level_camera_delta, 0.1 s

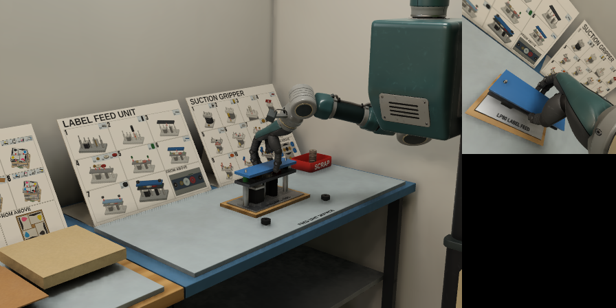R 98 476 1658, -1 100 2, -71 -3 70, 51, tips 15 13 125, 24 79 126, 6 79 125, -10 43 56, -22 42 51. Base. Camera 597, 0 26 97, 100 0 0

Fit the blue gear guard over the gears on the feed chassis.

R500499500500500500501t500499500i500501500m500501500r500500500l501500501 B500500500
